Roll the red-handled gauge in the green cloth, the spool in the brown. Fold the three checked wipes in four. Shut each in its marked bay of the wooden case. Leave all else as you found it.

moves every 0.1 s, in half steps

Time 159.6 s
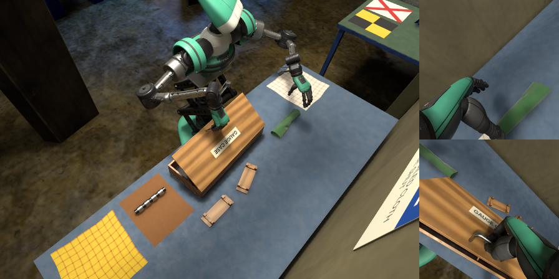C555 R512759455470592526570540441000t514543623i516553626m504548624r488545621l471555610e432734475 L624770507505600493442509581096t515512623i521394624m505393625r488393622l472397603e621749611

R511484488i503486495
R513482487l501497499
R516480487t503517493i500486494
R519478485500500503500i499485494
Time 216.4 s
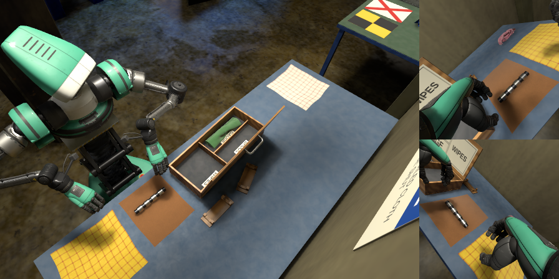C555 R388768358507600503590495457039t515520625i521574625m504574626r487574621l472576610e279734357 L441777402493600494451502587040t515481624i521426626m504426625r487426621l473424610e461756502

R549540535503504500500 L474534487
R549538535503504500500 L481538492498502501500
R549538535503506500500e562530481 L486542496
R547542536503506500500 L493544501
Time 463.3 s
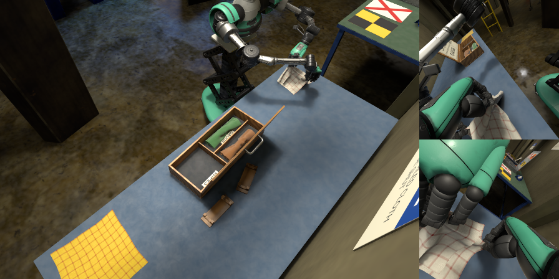C555 R658790572499600501575500566000t516542625i522552626m505546624r488547621l472549609e560741561 L633779597498600502570500572000t512441617i520449622m503435624r488442621l473440609e668755689

R502456496 L500474500
R500458497 L500472500
R500460500 L500472500
R500458500 L500472500e505482493
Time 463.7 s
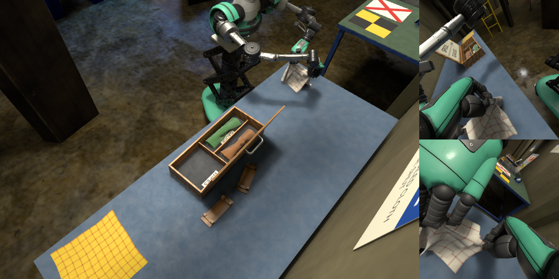C555 R658782571499600501574500567000t516542625i522552626m505546624r488547621l472549609e561737561 L633774597498600502570500572000t512441617i520449622m503435624r488442621l473440609e668753688

R500456500 L500474500
R500456500 L502472499
R500458500 L500474500
R500458500 L500472500
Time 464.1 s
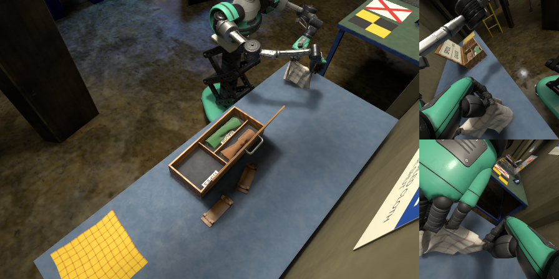C555 R658773571499600501574500567000t516542625i522552626m505546624r488547621l472549609e561733561 L634768596498600502570500572000t512441617i520449622m503435624r488442621l473440609e669750687

R500458500 L500474500
R500458500 L500472500
R500462500 L500474500
R500466500e501478502 L500478500
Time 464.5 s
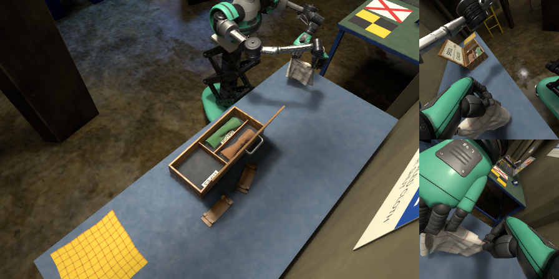C555 R658765571499600501574500567000t516542625i522552626m505546624r488547621l472549609e562729561 L634763596498600502570500572000t512441617i520449622m503435624r488442621l473440609e669748685

R500476500 L500486500
R502484499 L499490498
R500492500
hold
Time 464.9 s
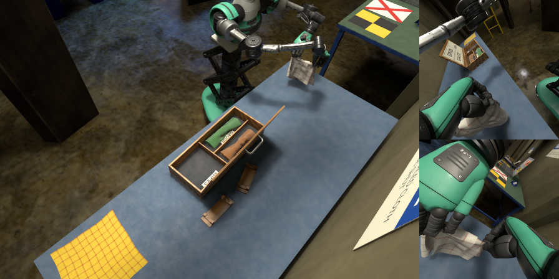C555 R659762571499600501574500567000t516542625i522552626m505546624r488547621l472549609e563727561 L634761596498600502570500572000t512441617i520449622m503435624r488442621l473440609e669747684

hold
hold
hold
hold
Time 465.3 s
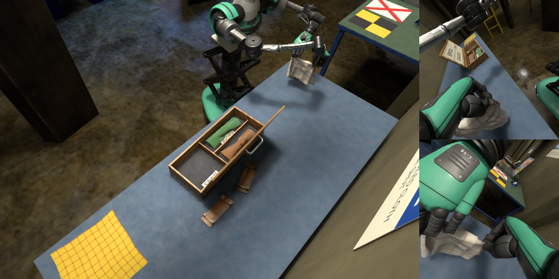C555 R659762571499600501574500567000t516542625i522552626m505546624r488547621l472549609e562727561 L634761596498600502570500572000t512441617i520449622m503435624r488442621l473440609e669747684

hold
hold
hold
hold
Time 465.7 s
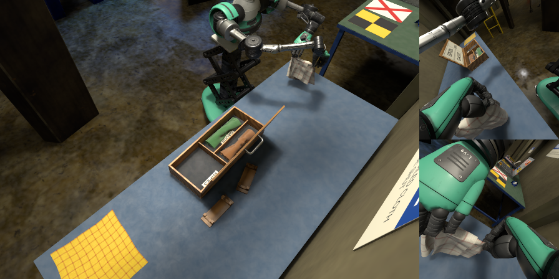C555 R659762571498600501574500567000t516542625i522552626m505546624r488547621l472549609e562727561 L634762596498600502570500572000t512441617i520449622m503435624r488442621l473440609e669747684

hold
R499496498 L497494500
R497490497 L496488498
R492480493 L492480493
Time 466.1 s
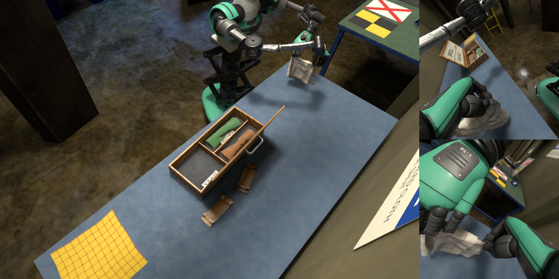C555 R658761570498600501574500567000t516542625i522552626m505546624r488547621l472549609e562726561 L633760596498600502570500572000t512441617i520449622m503435624r488442621l473440609e669747684

R488470489 L488472492
R486462486 L484464490
R486458486 L483458488
R485458484 L482456487
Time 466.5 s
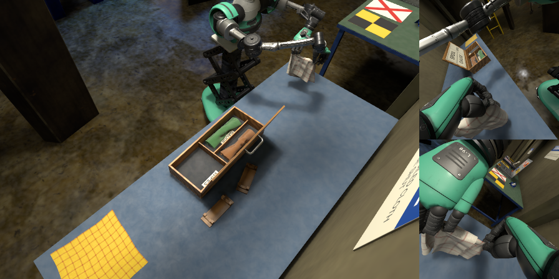C555 R656753567499600501574500567000t516542625i522552626m505546624r488547621l472549609e561724560 L630753593498600502570500572000t512441617i520449622m503435624r488442621l473440609e669744679

R486458483 L482458487
R487460484 L484462487
R488466489 L487466490
R491476492 L491476495
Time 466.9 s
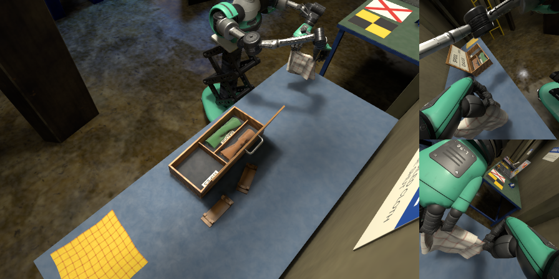C555 R653746564499600501574500567000t516542625i522552626m505546624r488547621l472549609e560720560 L627745591498600502570500572000t512441617i520449622m503435624r488442621l473440609e668740674

R493484495 L493486498
R499492498 L496492498
hold
hold
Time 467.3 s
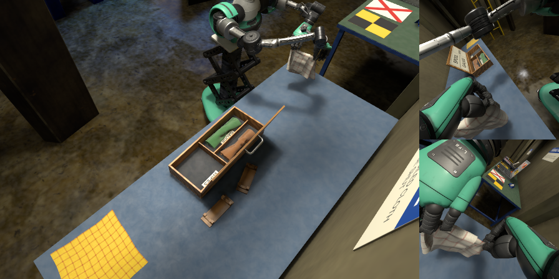C555 R653745564499600501574500567000t516542625i522552626m505546624r488547621l472549609e560720560 L627744590498600502570500572000t512441617i520449622m503435624r488442621l473440609e668739672

hold
B500499500
B500496500
B500492500
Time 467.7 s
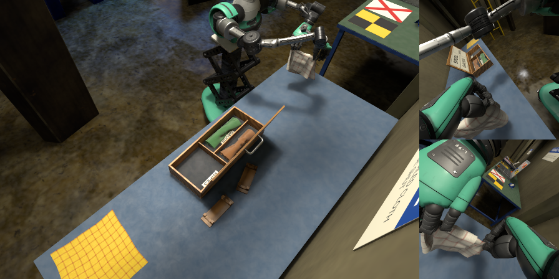C555 R652745564498600501574501567000t516542625i522552626m505546624r488547621l472549609e560720560 L626744590497600502570500572000t512441617i520449622m503435624r488442621l473440609e667739672

B500487500
B500482500
B500477500
B500472500
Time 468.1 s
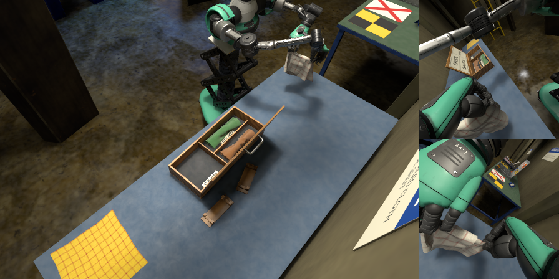C555 R646745558498600501574501567000t516542625i522552626m505546624r488547621l472549609e555720555 L620744584497600502570500572000t512441617i520449622m503435624r488442621l473440609e662739667

B500468500
B500464500
B499460500
B499455500
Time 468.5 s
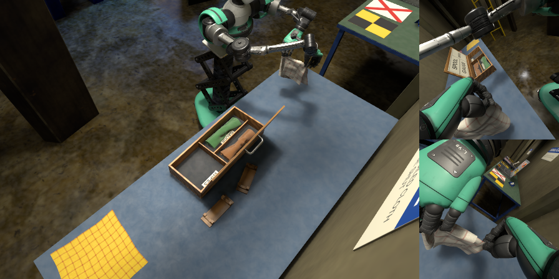C555 R635745547498600501574501567000t516542625i522552626m505546624r488547621l472549609e544720545 L609744574497600502570500572000t512441617i520449622m503435624r488442621l473440609e652739657

B500451499
B500448499
B500445500
B499442500
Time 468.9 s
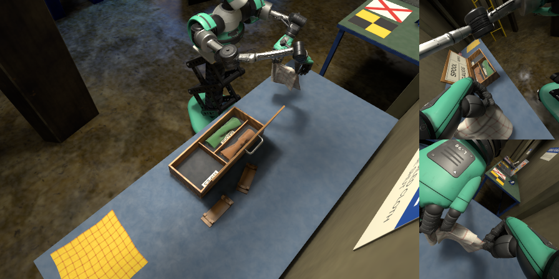C555 R619745532498600501574500567000t516542625i522552626m505546624r488547621l472549609e529720531 L593744559498600502570500572000t512441617i520449622m503435624r488442621l473440609e637739642

B500438500
B499436499
B500434500
B499432499
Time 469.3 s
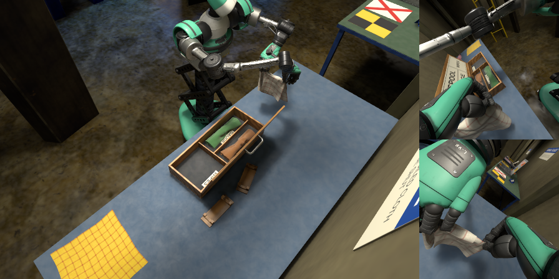C555 R602745516499600501574500567000t517542625i522552626m505546624r488547621l472549609e510720513 L576744543498600502570500572000t512441617i520449622m503435624r488442621l473440609e618739624

B500430500
B499430500
R497498500 B500429500
B499428499
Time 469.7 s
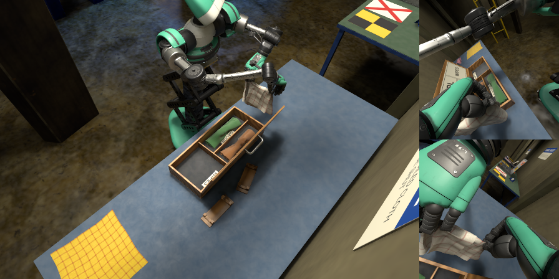C555 R579745493498600501574500567000t516542625i522553626m505546624r488547621l472549609e489720493 L553744520498600502570500572000t512441617i520449622m503435624r488442621l473440609e597739604

B500427499
B499427499
B500428500
B500429500
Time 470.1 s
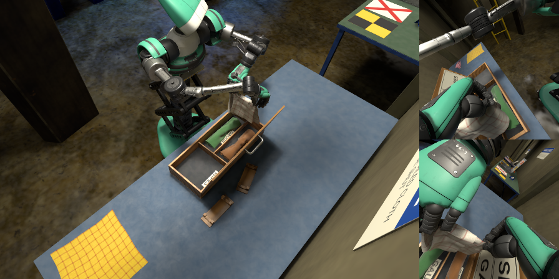C555 R557745472499600501575500567000t517542625i522552626m505545624r488547621l472549609e467720472 L531744499498600502570500571000t512441617i520449622m503435624r488442621l473440609e575739584

B500430500
B499431500
B499433500
B500435499
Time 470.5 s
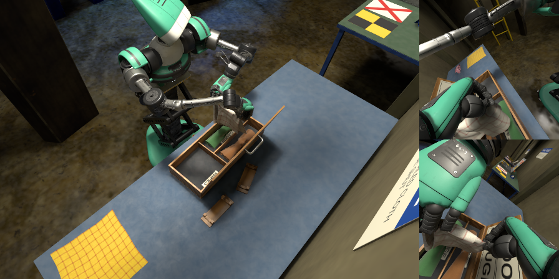C555 R536745453499600501575500567000t517542625i522553626m505545624r488547621l472549609e446720453 L510744480498600502570500571000t512441617i520449622m503435624r488442621l473440609e554739564

B500437499
B500440500
B499443500
B499446499
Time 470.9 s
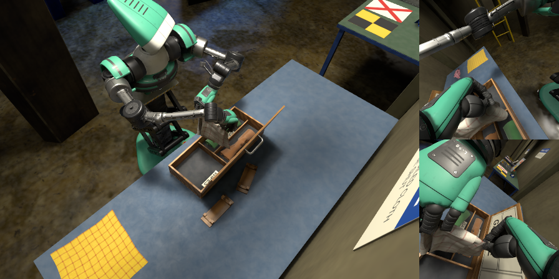C555 R518745436499600501575500567000t517542625i522553626m505545624r488547621l472549609e428720435 L492744463498600502570500571000t512441617i520449622m503435624r488442621l473440609e536739547

B499449499
B500453500
B500457500
B500461500
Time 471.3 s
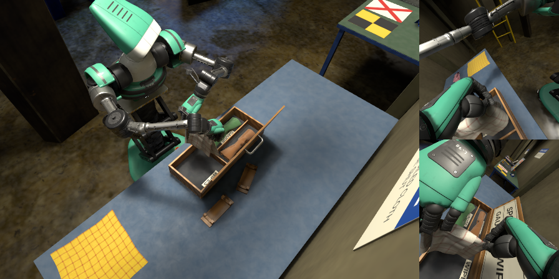C555 R504745423499600501575500566000t517542625i522552626m505545624r488547621l472549609e413720422 L478744450498600502570500571000t512441617i520449622m503435624r488442621l473440609e522739533

B500466500
B500470500
B500475500
B500479500
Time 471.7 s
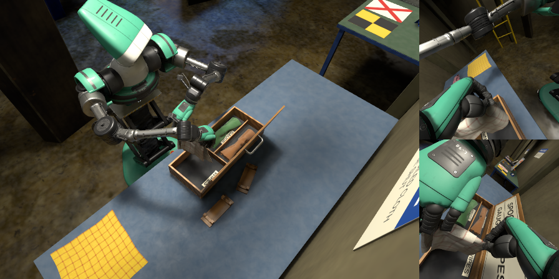C555 R496745415499600501575500566000t517542625i522553626m505545624r488547621l472549609e404720413 L470744442498600502570500571000t512441617i520449622m503435624r488442621l473440609e513739524

B500484500
B500488500
B500494500
hold
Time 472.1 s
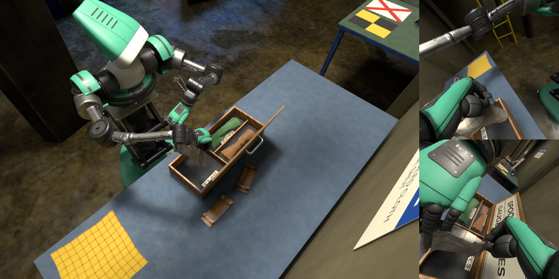C555 R493745412499600501575500566000t517542625i522553626m505545624r488547621l472549609e400720409 L467744439498600502570500571000t512441617i520449622m503435624r488442621l473440609e509739521

hold
hold
hold
hold
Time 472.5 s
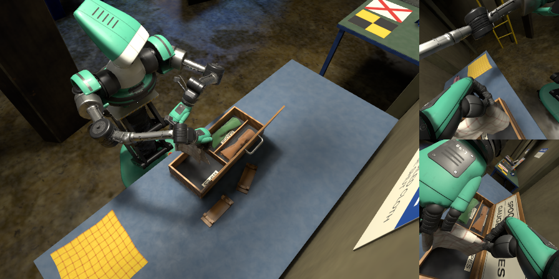C555 R493745413499600501575500566000t517542625i522553626m505545624r488547621l472549609e400720410 L467744439498600502570500571000t512441617i520449622m503435624r488442621l473440609e509739521

hold
hold
hold
hold
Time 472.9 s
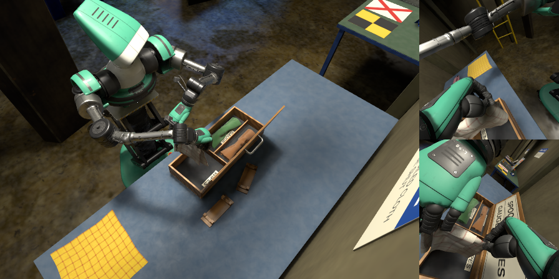C555 R493745412499600501575500566000t517542625i522553626m505545624r488547621l472549609e400720410 L467744439498600502570500571000t512441617i520449622m503435624r488442621l473440609e509739521

hold
hold
hold
hold
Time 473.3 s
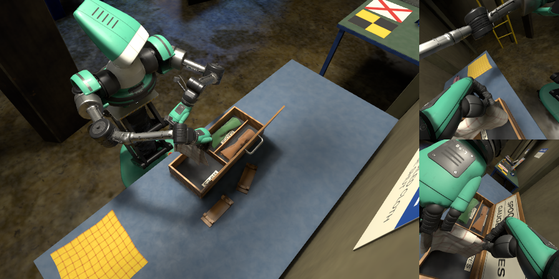C555 R493745412499600501575500566000t517542625i522553626m505545624r488547621l472549609e400720410 L467744439498600502570500571000t512441617i520449622m503435624r488442621l473440609e509739521

hold
hold
hold
hold
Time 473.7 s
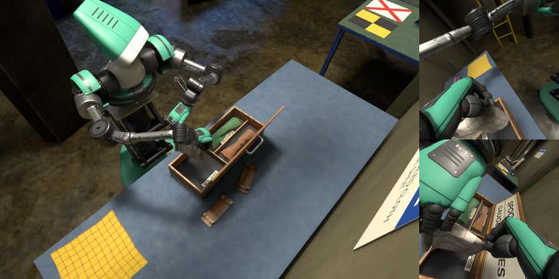C555 R493745412499600501575500566000t517542625i522553626m505545624r488547621l472549609e400720410 L467744439498600502570500571000t512441617i520449622m503435624r488442621l473440609e509739521

hold
hold
hold
hold
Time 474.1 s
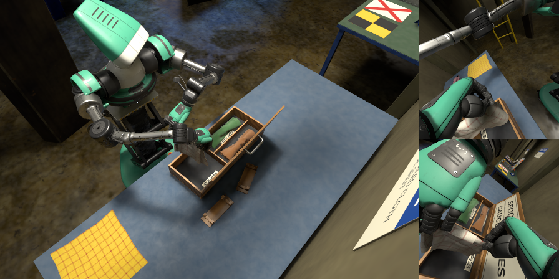C555 R493745412499600501575500566000t517542625i522553626m505545624r488547621l472549609e400720410 L467744439498600502570500571000t512441617i520449622m503435624r488442621l473440609e509739521

hold
hold
hold
hold
